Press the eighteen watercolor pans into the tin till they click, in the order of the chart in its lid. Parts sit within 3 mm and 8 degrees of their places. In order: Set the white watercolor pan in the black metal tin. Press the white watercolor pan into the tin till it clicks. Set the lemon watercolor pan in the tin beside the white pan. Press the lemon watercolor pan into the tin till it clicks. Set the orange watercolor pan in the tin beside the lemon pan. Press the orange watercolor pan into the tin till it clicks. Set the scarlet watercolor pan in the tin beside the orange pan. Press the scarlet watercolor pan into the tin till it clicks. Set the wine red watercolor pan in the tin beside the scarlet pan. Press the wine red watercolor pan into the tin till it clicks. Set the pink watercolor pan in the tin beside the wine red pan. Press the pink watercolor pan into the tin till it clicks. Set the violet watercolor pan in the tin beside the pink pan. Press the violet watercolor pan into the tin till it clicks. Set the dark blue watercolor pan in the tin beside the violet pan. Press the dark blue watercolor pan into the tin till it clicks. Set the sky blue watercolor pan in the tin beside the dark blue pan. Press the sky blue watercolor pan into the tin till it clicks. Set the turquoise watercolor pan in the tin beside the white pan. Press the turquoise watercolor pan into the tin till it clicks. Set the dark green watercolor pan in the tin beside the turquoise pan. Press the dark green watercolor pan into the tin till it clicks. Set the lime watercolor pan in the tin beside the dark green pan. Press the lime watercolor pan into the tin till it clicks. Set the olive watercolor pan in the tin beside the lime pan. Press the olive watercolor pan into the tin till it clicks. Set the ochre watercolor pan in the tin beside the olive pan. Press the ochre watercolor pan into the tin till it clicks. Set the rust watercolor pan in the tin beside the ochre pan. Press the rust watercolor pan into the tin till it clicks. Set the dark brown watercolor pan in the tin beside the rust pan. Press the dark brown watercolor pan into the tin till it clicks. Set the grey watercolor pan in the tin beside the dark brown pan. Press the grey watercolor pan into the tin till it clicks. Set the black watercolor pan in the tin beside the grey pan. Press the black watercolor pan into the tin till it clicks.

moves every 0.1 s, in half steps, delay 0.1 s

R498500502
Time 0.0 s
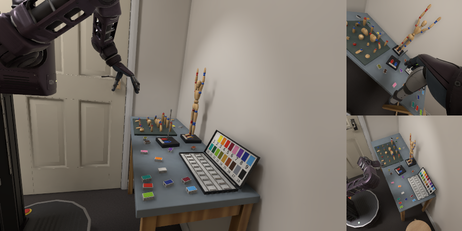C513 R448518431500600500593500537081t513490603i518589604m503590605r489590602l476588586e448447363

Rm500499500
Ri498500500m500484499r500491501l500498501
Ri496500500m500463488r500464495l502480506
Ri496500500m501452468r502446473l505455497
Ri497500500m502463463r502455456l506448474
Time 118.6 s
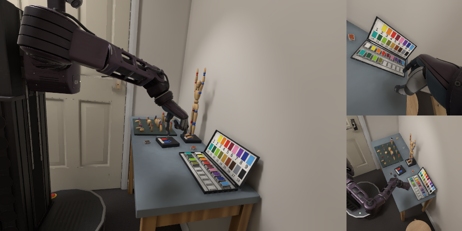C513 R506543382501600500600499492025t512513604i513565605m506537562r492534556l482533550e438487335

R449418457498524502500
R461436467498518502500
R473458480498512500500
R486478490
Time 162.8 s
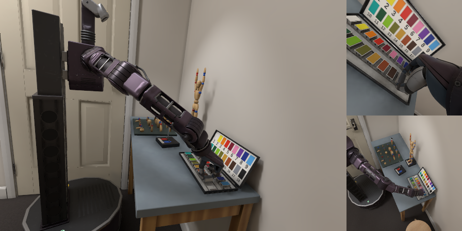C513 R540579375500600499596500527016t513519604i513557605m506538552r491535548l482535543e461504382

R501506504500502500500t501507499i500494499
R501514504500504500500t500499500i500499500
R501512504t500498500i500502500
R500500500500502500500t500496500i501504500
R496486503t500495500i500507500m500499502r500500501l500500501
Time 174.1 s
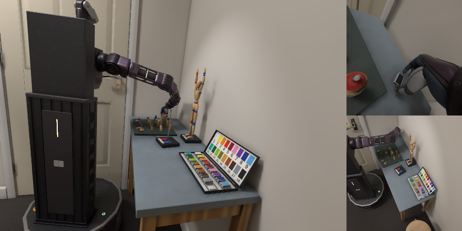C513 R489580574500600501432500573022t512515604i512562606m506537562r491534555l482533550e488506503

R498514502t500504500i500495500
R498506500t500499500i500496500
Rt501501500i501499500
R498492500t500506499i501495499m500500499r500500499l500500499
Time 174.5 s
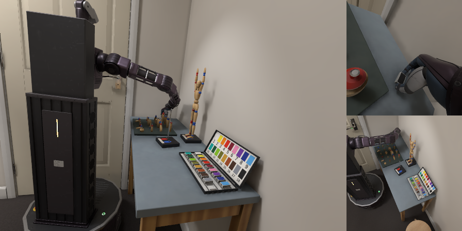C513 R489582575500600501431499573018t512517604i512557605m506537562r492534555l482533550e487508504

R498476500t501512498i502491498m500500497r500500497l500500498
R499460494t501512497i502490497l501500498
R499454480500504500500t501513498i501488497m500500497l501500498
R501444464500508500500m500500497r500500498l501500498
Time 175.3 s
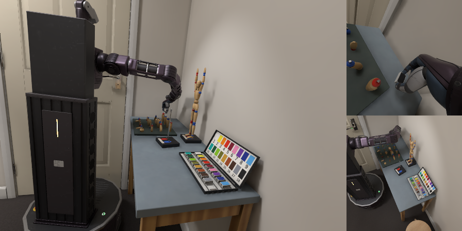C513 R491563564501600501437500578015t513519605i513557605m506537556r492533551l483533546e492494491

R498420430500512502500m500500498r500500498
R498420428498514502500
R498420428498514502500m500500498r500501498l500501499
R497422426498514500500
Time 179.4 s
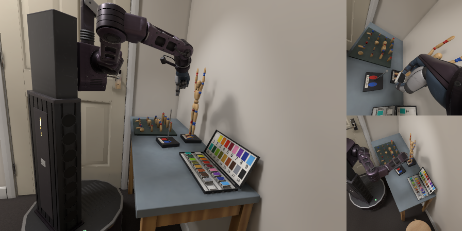C513 R506515437500600500520500598016t513519605i513557605m506538552r492535547l482535543e447465381

B493493415
B494494415
B494494419
B494494420
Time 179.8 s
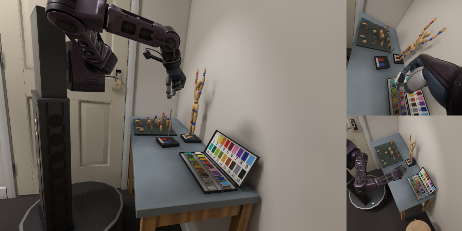C513 R498515402500600500544500590016t513519605i513557605m506538552r492535547l482535543e426465363

B494494424
B494494428
B495495433
B495495440
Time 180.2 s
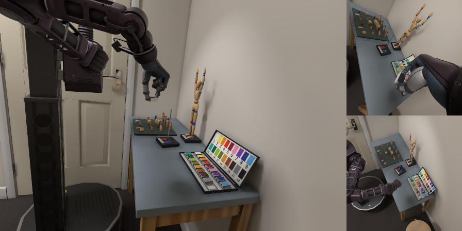C513 R483515373500600500563500578016t513519605i513557605m506538552r492535547l482535543e404465351

B496496446
B496496452
B497497459
B498497465
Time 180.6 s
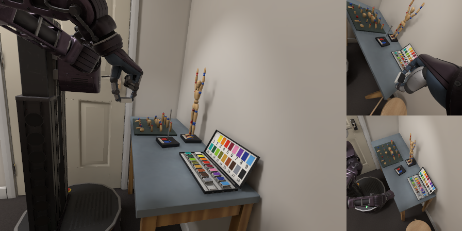C513 R468515355500600500575500566016t513519605i513557605m506538552r492535547l482535543e387465346

B498498473
B499498482
B499499490
hold
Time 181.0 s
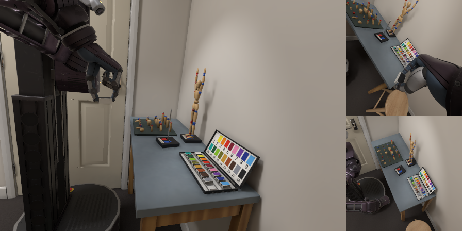C513 R459515347500600500580500560016t513519605i513557605m506538552r492535547l482535543e378465344

hold
hold
hold
Rt502512497r499501500
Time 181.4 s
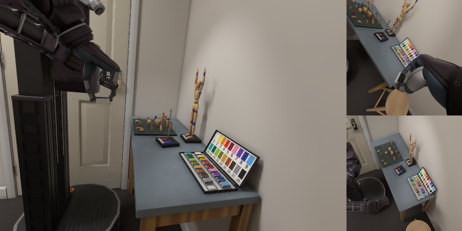C513 R459515346500600500580500559016t513519605i513557605m506538552r492535547l482535543e377465344

hold
hold
R519512507500502500500
R540528512500504500500
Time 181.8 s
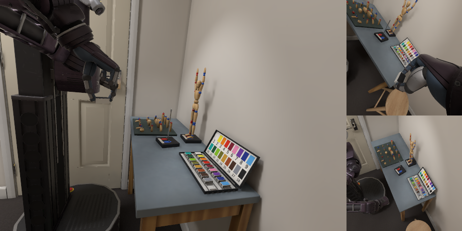C513 R459515346500600500581500559016t514519604i513557605m506538552r491536547l482535543e377465344

R567548519500508500500
R584560524500510500500
R593566527500512500500
R595568527498512500500
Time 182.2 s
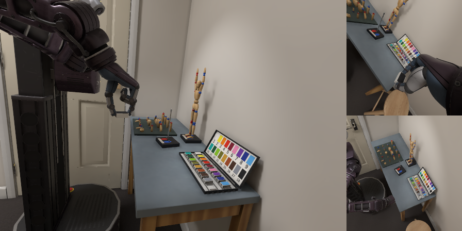C513 R472525350500600500584500555016t514519604i513557605m506538552r491536547l482535543e387467340

R595568527498512498500
R595568527500512498500
R595568527500512498500
R595568527500512498500
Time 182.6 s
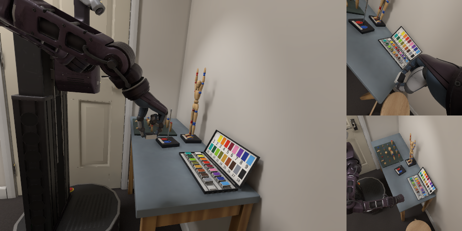C513 R491539355500600500588500548016t514519604i513557605m506538552r491536547l482535543e407471337

R595568527500512498500
R595568527500512500500
R595568527498512498500
R595568527498514498500
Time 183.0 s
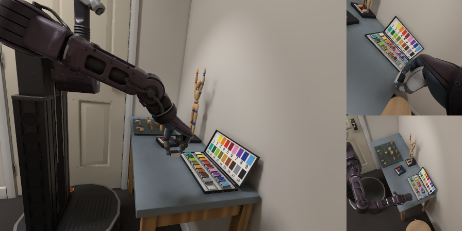C513 R509553360499600501591500541016t514519604i513557605m506538552r491536547l482535543e425484337

R595566525498514498500
R595568525498512498500
R593566525500512498500t500511498
R590566523500512498500
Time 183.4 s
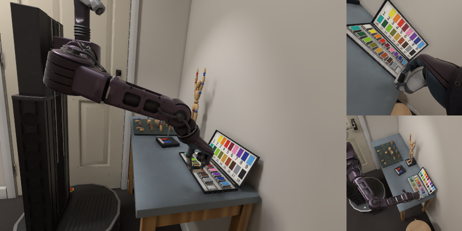C513 R528567365500600500594500533016t514519604i513557605m506538552r491536547l482535543e441503344

R574552520498510500500
R553538515498508498500
R527528508
R508522503
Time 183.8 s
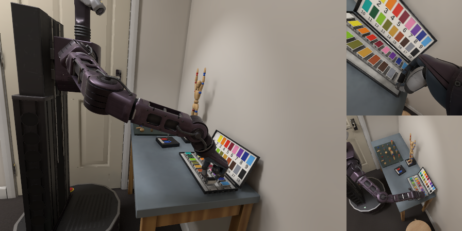C513 R541577369500600501596500527016t513519605i513557605m506538552r491536547l482535543e455515357

R500512500
R498504500
hold
hold
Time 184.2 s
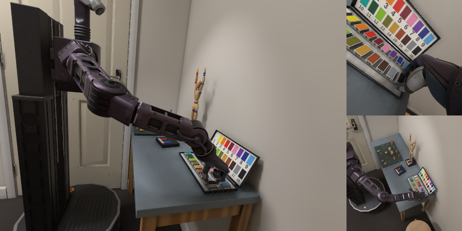C513 R542579369500600500596500527016t513519605i513557605m506538552r491536547l482535543e456517359

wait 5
R496496501
hold
hold
R496498503
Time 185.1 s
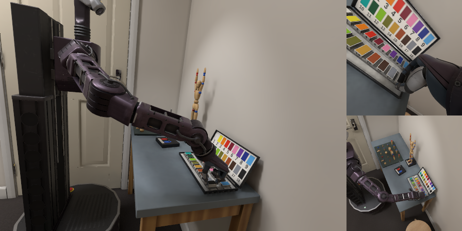C513 R542579369500600500596500527016t513519605i513557605m506538552r491536547l482535543e456517359

hold
hold
R502506500t500507499i501493499
R504512499500498500500t500501500i500499500
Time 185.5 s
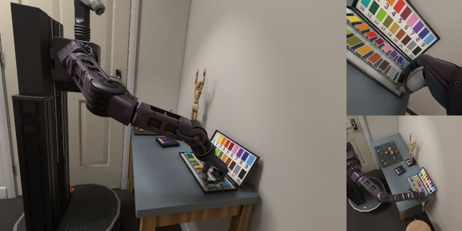C513 R542579369500600500596500527016t513519605i513557605m506538552r491536547l482535543e455517359

Rt500498500i500502500
R500500502t500496500i500503500
R498486502t500493500i500508500m500499502r500500501l500500501
R492476501m500499505
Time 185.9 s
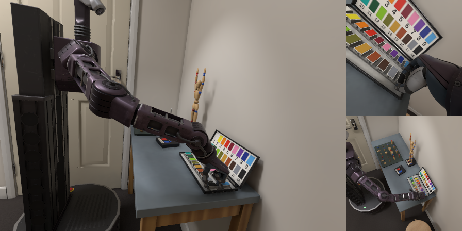C513 R542581369500600500596500528020t513516605i513559606m506538552r491536547l482535543e457518360

R473478496t500498500r500498505l500499504
R456488490i500501500m500500505r500499503l500499503
R460500492m499500505r501498504l501498503
R479508497m499500505r501499503l501499503
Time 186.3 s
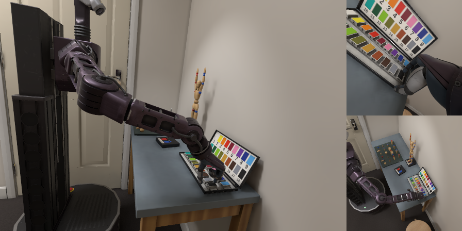C513 R537577367500600500596500528026t513513605i512565606m506537558r491534551l481534547e452515355

R492524501
R494534501m500500502r500500502
R490546499i500501500l500500501
R490548497r499500501l500500501
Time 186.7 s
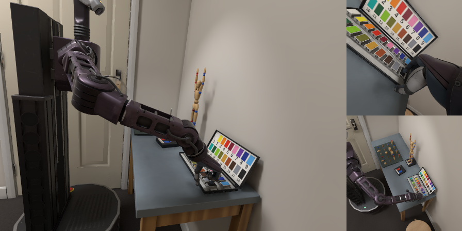C513 R536579367503600501596497528025t513513605i512565605m505537562r492533554l482533549e450515354

R496518501r500500501
R502488502r500500501
R505480503i501497501
hold
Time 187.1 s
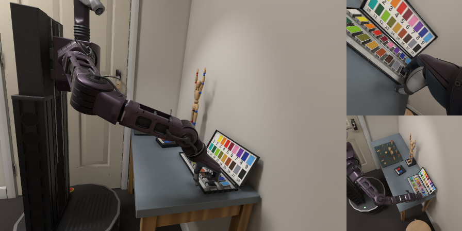C513 R536578366502600501596498528026t513513605i512566605m505537562r492533555l482533550e450515353

hold
hold
hold
R486484498t500489500i500512500
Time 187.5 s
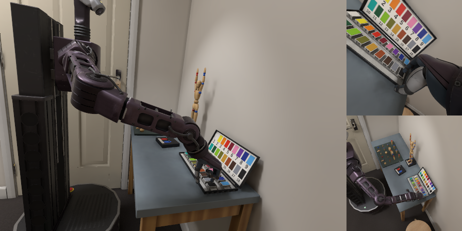C513 R535577367500600500596500528025t513513605i513565606m505537562r492533555l482533550e450514353

R467464493t500477499i500523499
R445442486t500478498i500522498
R431428484
R423420483
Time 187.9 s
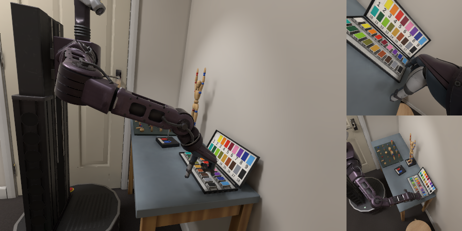C513 R528569365501600500596499528057t513492604i513587605m505537562r492533555l482533550e444509347

R425422483
R439440487500500502500t500499500
R461460494
R482480499
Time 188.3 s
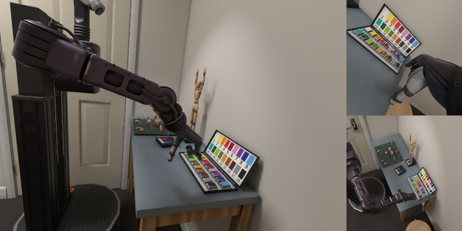C513 R515556361501600500596500528060t513489603i513587604m505537562r492533555l482533550e432492339

hold
hold
hold
hold
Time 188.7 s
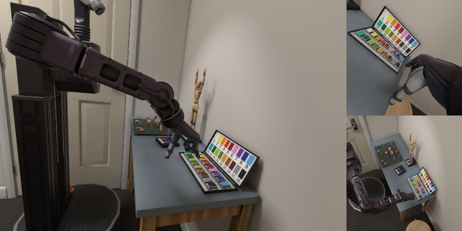C513 R514554361500600500596500528060t513489603i513587604m505537562r492533555l482533550e430490338

hold
R500500502
hold
R500500502
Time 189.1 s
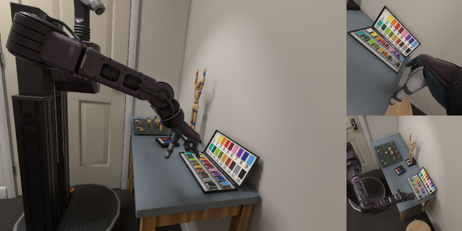C513 R514554361500600500596500528060t513489603i513587604m505537562r492533555l482533550e430490338

hold
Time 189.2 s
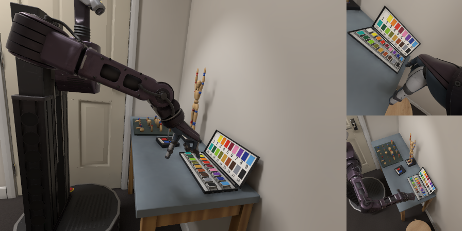C513 R514554361500600500596500528060t513489603i513587604m505537562r492533555l482533550e430490338

hold
hold
hold
hold
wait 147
done
